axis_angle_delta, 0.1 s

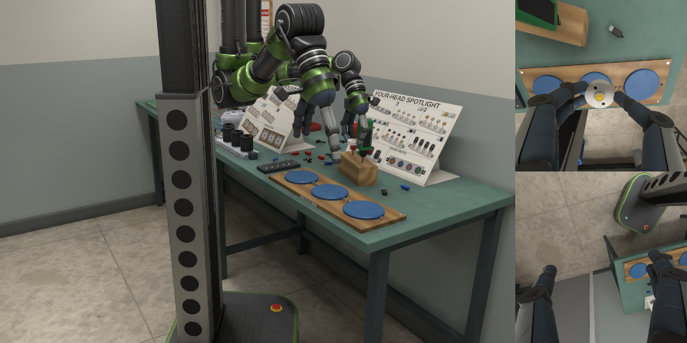R 279 -478 1128, 4 14 -99, -46 88 10, 126, tips 0 -75 146, 12 74 147, -12 74 147. L 409 33 993, 0 -1 -100, 45 -89 1, 36, tips 0 26 145, 12 -26 146, -12 -27 146. Base. Camera 257 -1349 1380, -11 93 -34, 99 11 -2

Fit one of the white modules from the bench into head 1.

right position: 0.0 0.0 0.0; thumb: 0.0 0.0 0.0; index: 0.0 0.0 0.0; middle: 0.0 0.0 0.0
left position: 0.0 0.0 0.0; rotation: -0.25 -0.97 0.01 0.1; gripper: 2.1; thumb: 0.0 -1.0 -0.3; index: 0.0 0.9 -0.2; middle: 0.0 0.8 -0.2
base: -4.1 2.5 3.5
